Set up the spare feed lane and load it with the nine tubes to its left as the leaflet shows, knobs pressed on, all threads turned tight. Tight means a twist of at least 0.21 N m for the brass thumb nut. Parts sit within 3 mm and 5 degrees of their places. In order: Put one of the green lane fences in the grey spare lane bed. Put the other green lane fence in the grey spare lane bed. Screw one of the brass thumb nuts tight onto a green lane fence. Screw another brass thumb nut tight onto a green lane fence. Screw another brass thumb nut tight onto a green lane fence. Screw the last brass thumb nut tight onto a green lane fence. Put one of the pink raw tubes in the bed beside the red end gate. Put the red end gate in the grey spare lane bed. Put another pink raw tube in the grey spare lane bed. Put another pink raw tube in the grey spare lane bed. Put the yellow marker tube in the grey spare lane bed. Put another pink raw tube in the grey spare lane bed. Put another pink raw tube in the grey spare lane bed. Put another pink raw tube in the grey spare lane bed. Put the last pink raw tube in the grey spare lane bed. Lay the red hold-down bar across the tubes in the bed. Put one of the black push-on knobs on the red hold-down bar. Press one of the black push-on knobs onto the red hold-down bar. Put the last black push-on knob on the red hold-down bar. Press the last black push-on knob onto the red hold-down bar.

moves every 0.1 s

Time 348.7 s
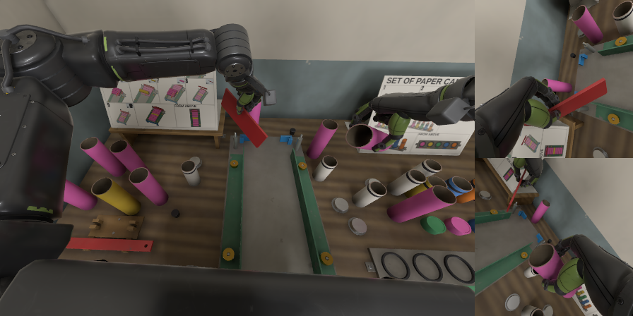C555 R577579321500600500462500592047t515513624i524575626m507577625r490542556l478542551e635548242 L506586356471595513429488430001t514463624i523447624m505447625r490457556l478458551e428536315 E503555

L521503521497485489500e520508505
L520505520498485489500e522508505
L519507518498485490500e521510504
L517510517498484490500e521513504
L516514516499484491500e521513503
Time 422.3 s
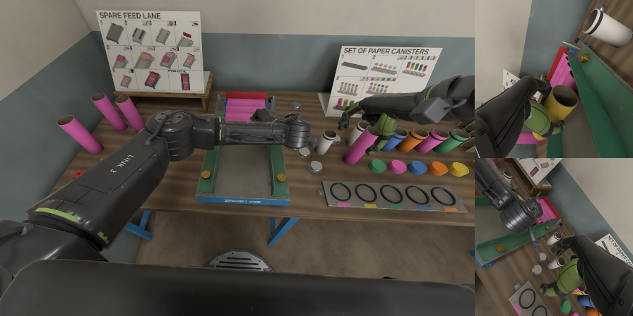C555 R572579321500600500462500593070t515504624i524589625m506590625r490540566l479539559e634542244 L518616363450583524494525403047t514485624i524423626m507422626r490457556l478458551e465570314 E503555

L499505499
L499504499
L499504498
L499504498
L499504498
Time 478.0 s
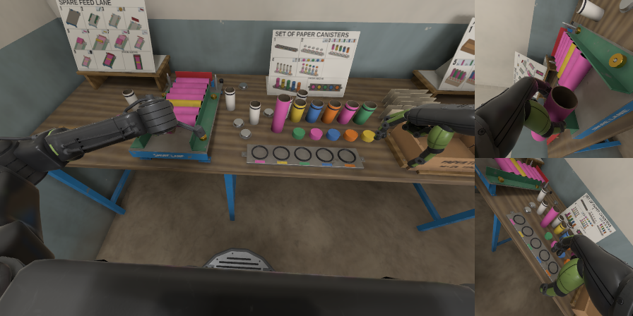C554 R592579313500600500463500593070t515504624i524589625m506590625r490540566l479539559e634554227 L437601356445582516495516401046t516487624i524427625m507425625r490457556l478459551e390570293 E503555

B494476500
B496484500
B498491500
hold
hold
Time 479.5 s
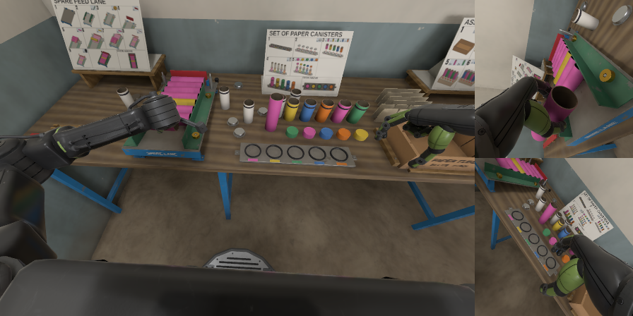C554 R592579313500600500463500593070t515504624i524589625m506590625r490540566l479539559e635554227 L438603362447583516495516401046t516487624i524427625m507425625r490457556l478459551e393571295 E503555

L503517534
L501520522501500501500
L500519508
L499511500
L499503498
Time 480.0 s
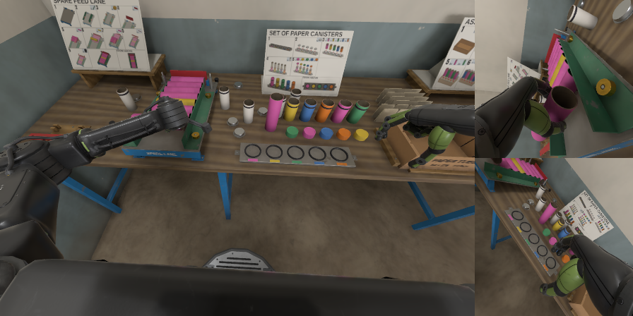C555 R592579313500600500463500593070t515504624i524589625m506590625r490540566l479539559e635554226 L439612370446583517495517402046t516487624i524427625m507425625r490457556l478459551e398575297 E503555

L499499499
hold
hold
hold
L500498499502500500500
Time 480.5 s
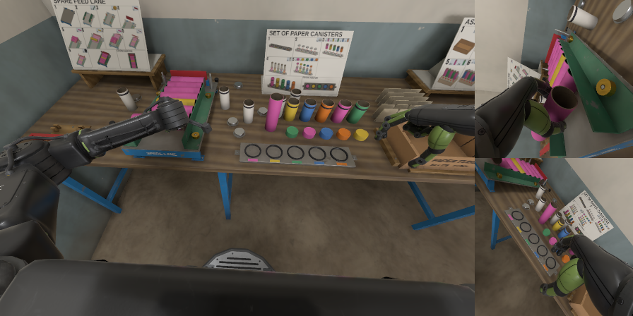C555 R592579313500600500463500593070t515504624i524589625m506590625r490540566l479539559e635554227 L439612371446583517495517402046t516487624i524427625m507425625r490457556l478459551e398575297 E503555

L500497499504500500500
L500497499506500500500
L500497500506501499500
L500499499504501499500
L499502499
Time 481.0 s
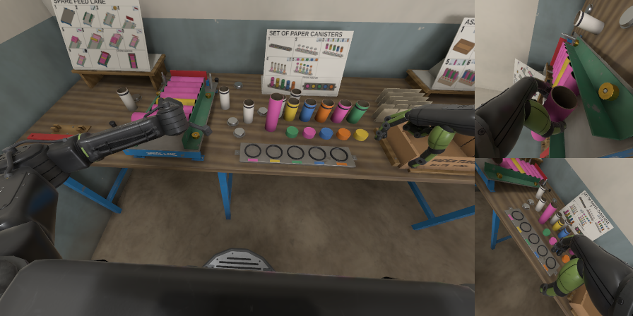C555 R592579313500600500463500593070t515504624i524589625m506590625r490540566l479539559e635554227 L440611371447581525494526404046t516487624i524427625m507425625r490457556l478459551e397576296 E503555

L499504499e501499501
L500505499e501499501
L499504499
L499505499
L499505499
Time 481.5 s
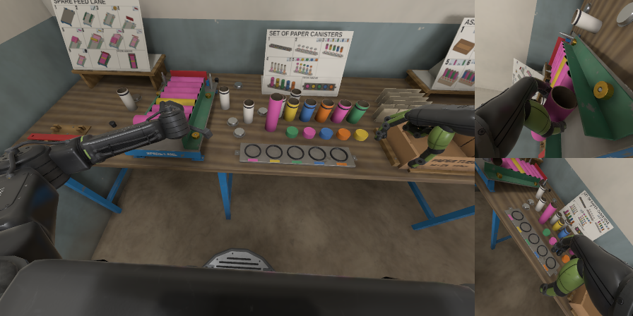C555 R592579313500600500463500593070t515504624i524589625m506590625r490540566l479539559e635554227 L440614371447581525494526404046t516487624i524427625m507425625r490457556l478459551e397577295 E503555

L500505498500500499500
L499504498
L499504499
L499505499
L500505499
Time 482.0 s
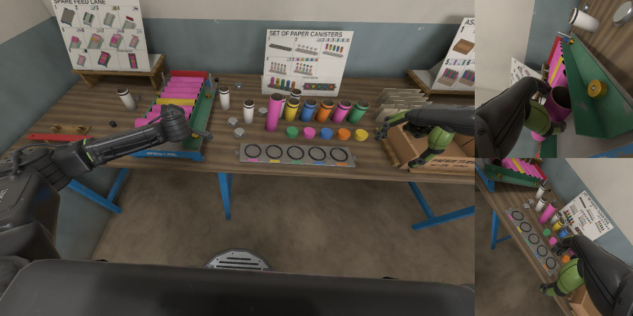C555 R592579313500600500463500593070t515504624i524589625m506590625r490540566l479539559e635554227 L440618371448582525495526403046t516487624i524427625m507425625r490457556l478459551e397578295 E503555

L499504499
L499504499
L499505499500499499500
L499505499
L499505498
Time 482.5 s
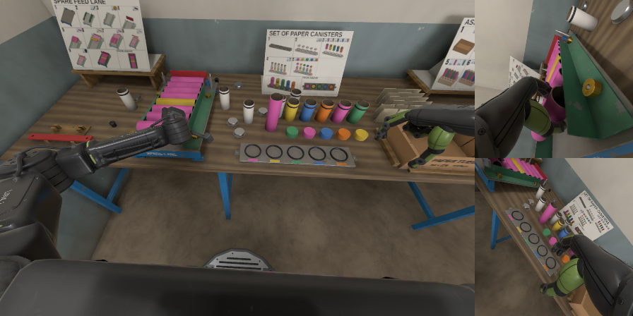C555 R592579313500600500463500593070t515504624i524589625m506590625r490540566l479539559e635554227 L440621371448582524496526403046t516487624i524427625m507425625r490457556l478459551e398580295 E503555

L499505498
L500504498
L500504499
L499504499
L499502499
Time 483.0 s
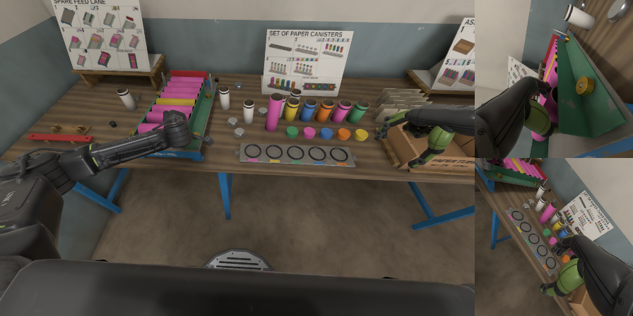C555 R592579313500600500463500593070t515504624i524589625m506590625r490540566l479539559e635554227 L440623371448582524496526403046t516487624i524427625m507425625r490457556l478459551e398581294 E503555

hold
hold
Lt500490499i500505499m500505498
Lt499500500i500501500m500501500
Lt500502500i500498500m500498500
Lt500503500i500495500m500496500
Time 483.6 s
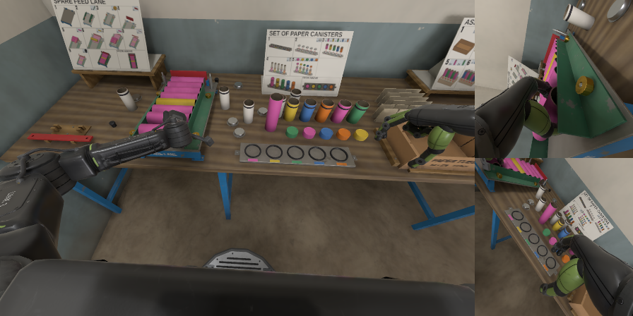C555 R592579313500600500463500593070t515504624i524589625m506590625r490540566l479539559e635554227 L440623371448582524496526403051t515490624i524425626m507423625r490457556l478459551e398581294 E503555

Lt500508500i500486500m500488500r500501502l500501501
Lt500517500i500479500m500482500r500500504l501502505
Lt500510500i500485500r500501504l501501504
Lr500501503l501502504
Lr501503504l501501504
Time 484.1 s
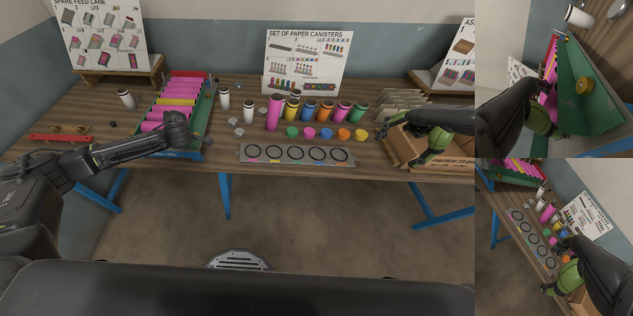C554 R592579313500600500463500593070t515504624i524589625m506590625r490540566l479539559e635554227 L440623371448582524496526403082t515503625i524406626m507405625r490458561l478461555e398581294 E503555

Lt500499500i500498499r500502504
L499493500r500501503l500499503
L499480501r500500502l500500501
L499467502501500498500l500500501e496486504
L499458503501499493500e493482503
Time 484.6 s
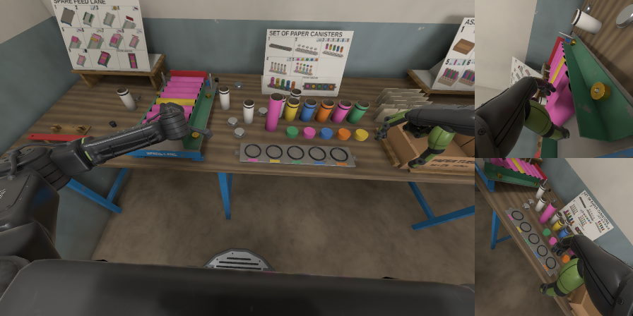C555 R592579313500600500463500593070t515504624i524589625m506590625r490540566l479539559e635554227 L440613371450583525496527404083t515502625i524404625m507404625r490460565l479461559e397578295 E503555

L500457504501499488500e493483501
L503461503501498485500e494487500
L507468502501498483500r500500501e496491500
L511473502501498482500e498494501
L516479503502498482500e502498503
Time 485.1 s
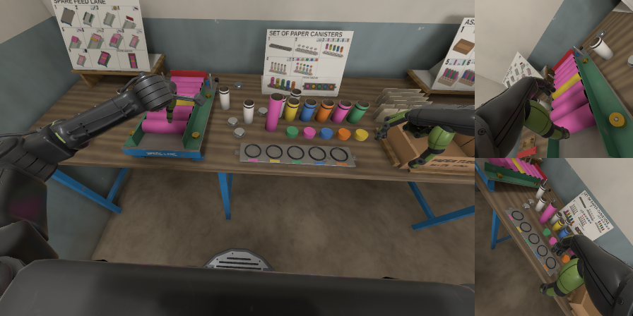C555 R592579313500600500463500593070t515504624i524589625m506590625r490540566l479539559e635554227 L444597373473593525506528404083t515502625i524404625m507404625r490460566l479461560e394571295 E503555

L520485503502498482500e505502504
L525490503501498482500e508505505
L528494504501498482500e511506507
L531497505502498482500
L533499506502498482500
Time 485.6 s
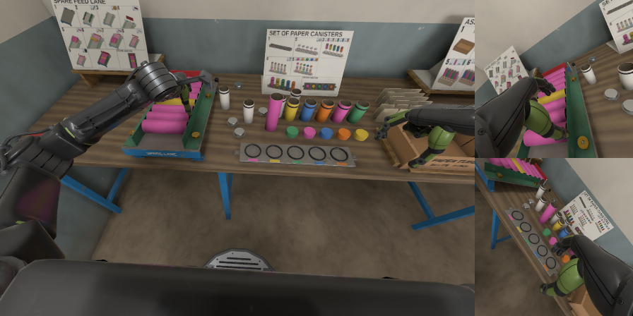C555 R592579313500600500463500593070t515504624i524589625m506590625r490540566l479539559e635554227 L460592376505596527519526405083t515502625i524404625m507404625r490460566l479461560e399574298 E503555

L535500507502498482500
L537501509502498482500
L538503509502498482500
L538504510502498482500
L539506510501498482500e524515506
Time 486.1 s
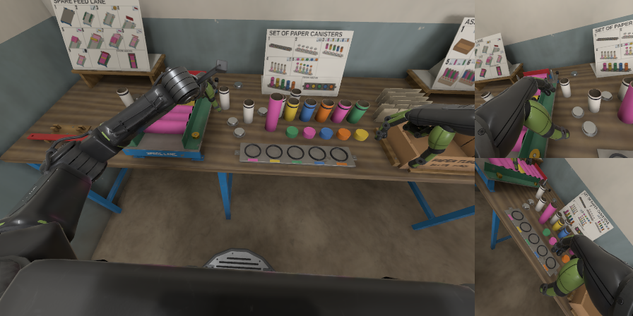C555 R592579313500600500463500593070t515504624i524589625m506590625r490540566l479539559e635554227 L484594382539587531531519407083t515502625i524404625m507404625r490460566l479461560e411582302 E503555

L540507510501497482500e526515505
L540509509502497482500e528518503
L540510509503498482500e529520500
L539513509502498482500e530520498
L539516508502497482500e532520496
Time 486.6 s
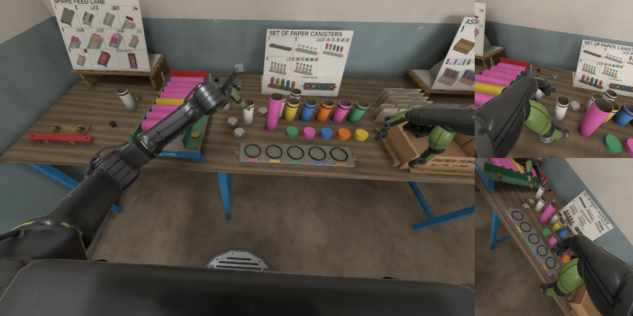C555 R592579313500600500463500593070t515504624i524589625m506590625r490540566l479539559e635554227 L507599388564569535540509409083t515502625i524404625m507404625r490460566l479461560e426592304 E503555

L539519509502497482500
L538521510502497482500
L533519510502498485500
L525516509501499491500
L515510507501499496500
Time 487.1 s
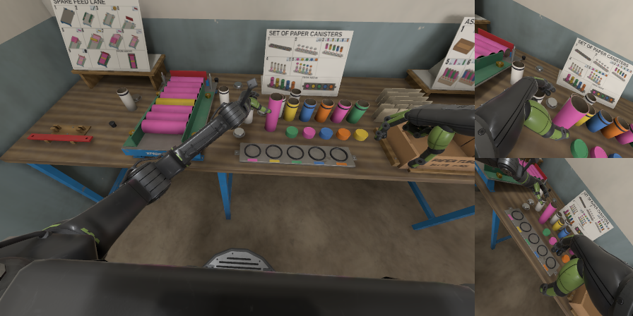C555 R592579313500600500463500593070t515504624i524589625m506590625r490540566l479539559e634554227 L525609394577550539545500411083t515502625i524404625m507404625r490460566l479461560e443600301 E503555

L505503503501499498500
hold
hold
hold
L508505503t500496500i500507501m500505500
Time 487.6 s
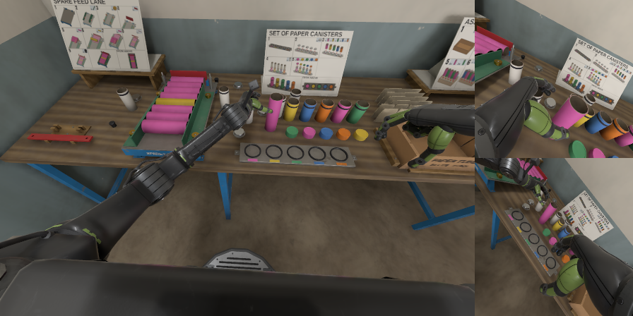C555 R592579313500600500463500593070t515504624i524589625m506590625r490540566l479539559e635554227 L527610395578549540545500411082t515502625i524405625m507404625r490460566l479461560e446601300 E503555

L517510508
L521512510i500506500m500505500e525491506
L520512510t499497500i500503500m500505500e524487508
L518512510t499497500i500503500m500505500e524484508
L516510508t500497500i500504500m500505500e522483507
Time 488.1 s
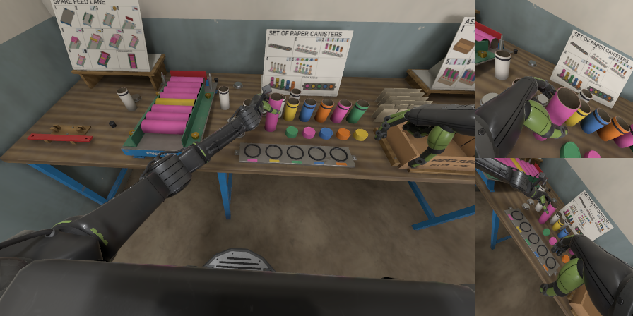C555 R592579313500600500463500593070t515504624i524589625m506590625r490540566l479539559e634554227 L538617401578549539545500411067t515496625i524413626m507413625r490460566l479461560e457596303 E503555

L508505504t500497500i500504500m500505500
L501500501t500497500i500504500m500505500
Lt500497500i500504500m500505500
Lt500497500i500505500m500505500
Lt500497500i500505500m500505500
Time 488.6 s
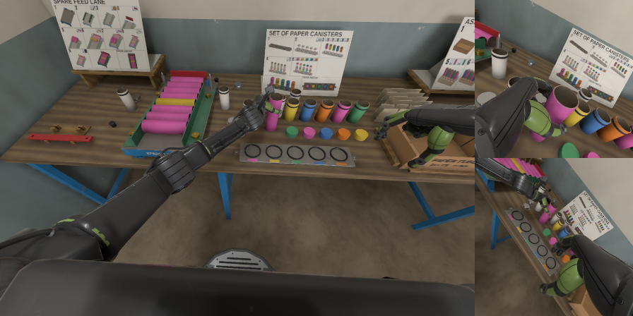C555 R592579313500600500463500593070t515504624i524589625m506590625r490540566l479539559e634554227 L540618402578549539545500411056t515492625i524421626m507421625r490460566l479461560e461593304 E503555

Lt500497500i500505500m500505500
Lt500496500i500506500m500505500
Lt500501500i500506500m500501500
Li500503500
Lt500493499m500504499r500499499
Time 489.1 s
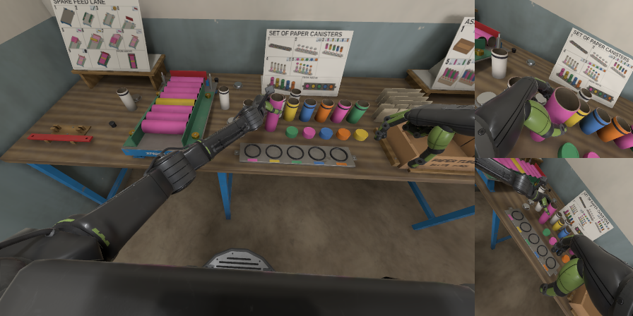C555 R592579313500600500463500593070t515504624i524589625m506590625r490540566l479539559e634554227 L540618402578549539545500411052t515492625i524427626m507424626r490460566l479461560e461593304 E503555

Lt501484499i499504499m500507498r500500497l501500498
Lt501480498i499507498m499509498
L499496499t501482498i499508498r500500497l501500497
L499484498500500502500t501481497i499510498m500511497r500500497e494490508
L496470498500501505500r500500497l501500497e486479516
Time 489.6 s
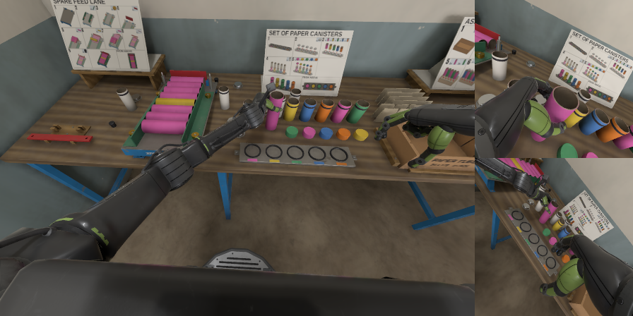C555 R592579313500600500463500593070t515504624i524589625m506590625r490540566l479539559e634554227 L540614401577551539545501411047t515488624i524427625m506425625r490460562l479461556e459592306 E503555

L487462495499502511500r500500497e476471520
L477460491497503516500t501482498r500500497l500500498e471470518
L467464486497504518500r500499497l500500498e466474514
L461470482497504519500e464476510
L456477481497504519500l500499498e462480505
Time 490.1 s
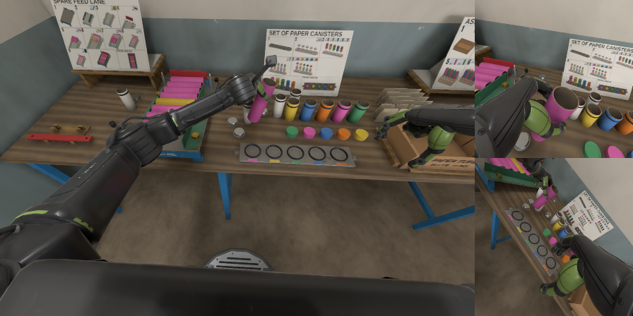C555 R592579313500600500463500593070t515504624i524589625m506590625r490540566l479539559e634554227 L526598396562571534540509409047t515489624i524427625m507426625r491460558l479461553e442578314 E503555

L454480480497504519500t501481498r499499499e465485501
L453483480497504519500
L453485480497504519500
L453489480497504519500r500499499l500499499
L455490481497504519500
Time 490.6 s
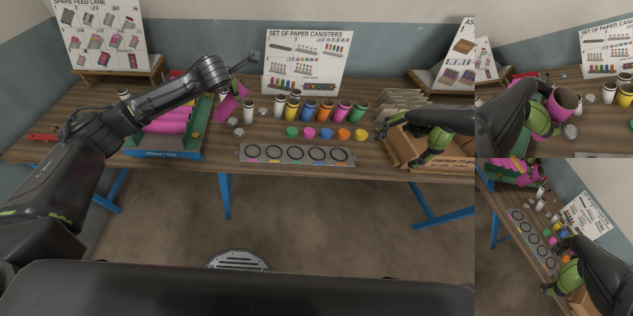C555 R592579313500600500463500593070t515504624i524589625m506590625r490540566l479539559e635554226 L498591384532591526528517405047t515489624i524427625m507426625r490458556l478459551e423570313 E503555

L455492481497504519500e473482495
L455494481497504519500e472481493
L455497481497503519500
L455499481498503518500
L453501480498503518500
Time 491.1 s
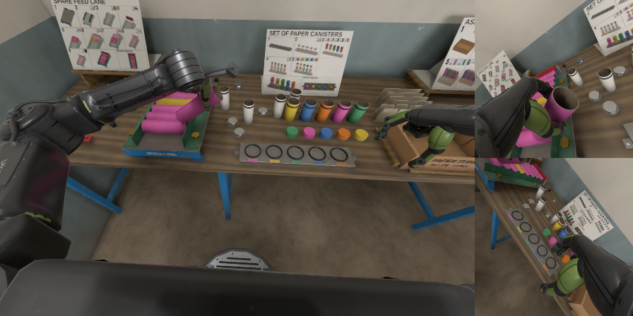C555 R592579313500600500463500593070t515504624i524589625m506590625r490540566l479539559e635554227 L473590373501598521515521403047t515489624i524427625m507426625r490458556l478459551e408562308 E503555

L452503479498503519500
L452505479497503519500
L453509479497502518500e474492482
L456514480498502518500
L460519481498503519500
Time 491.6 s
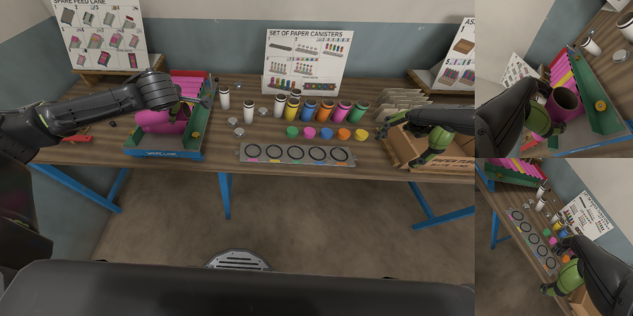C555 R592579313500600500463500593070t515504624i524589625m506590625r490540566l479539559e635554227 L447595363468593518503520402047t515489624i524427625m507426625r490458556l478459551e394559298 E503555

L469525483498503519500
L478530486498503518500
L488530491498502513500
L495525495499501508500
L499514497
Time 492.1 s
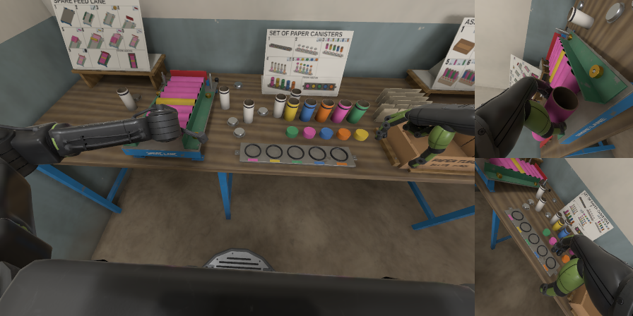C555 R592579313500600500463500593070t515504624i524589625m506590625r490540566l479539559e635554227 L438610358447583517495517402047t515489624i524427625m507426625r490458556l478459551e391564295 E503555

L500504498500500501500
hold
hold
hold
L500499499503500500500
L500498499506500500500
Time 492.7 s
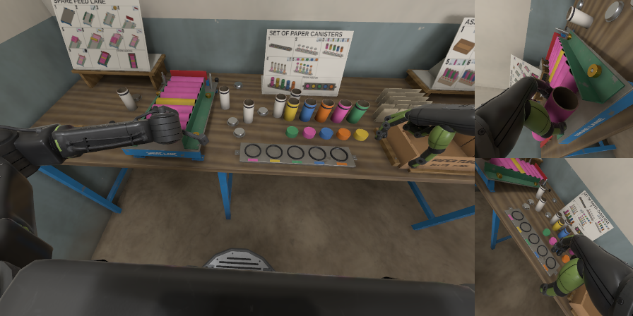C555 R592579313500600500463500593070t515504624i524589625m506590625r490540566l479539559e635554227 L439610358446582519495519402047t515489624i524427625m507426625r490458556l478459551e392565295 E503555

L500498499508500499500e499499499
L500498499510499499500
L500498498509499499500
L500499498506500500500
L499501499
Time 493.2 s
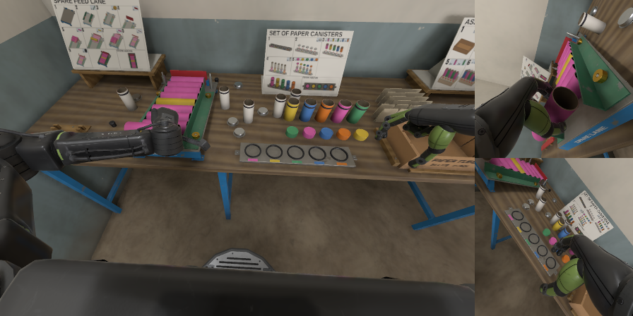C554 R592579313500600500463500593070t515504624i524589625m506590625r490540566l479539559e635554227 L439609358447579530496533406047t515489624i524427625m507426625r490458556l478459551e391566294 E503555

L500504499501500500500
L500505499
L499505498
L499505498
L499505499
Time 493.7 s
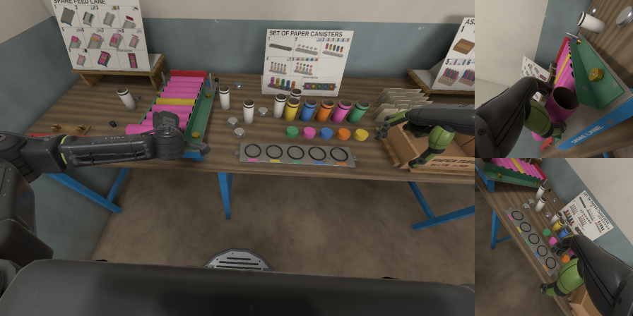C555 R592579313500600500463500593070t515504624i524589625m506590625r490540566l479539559e635554227 L439612358447579531496534406047t515489624i524427625m507426625r490458556l478459551e392567294 E503555

L499504499
L499504499
L499505499
L500505498
L500505498
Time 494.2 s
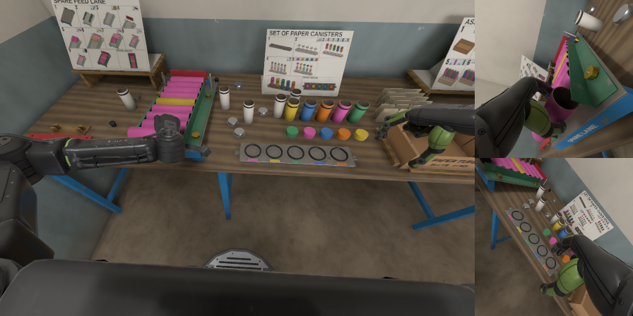C555 R592579313500600500463500593070t515504624i524589625m506590625r490540566l479539559e635554227 L439615358447579531496534406047t515489624i524427625m507426625r490458556l478459551e392569294 E503555

L499505499
L499505499
L499504498
L499504498
L499505499
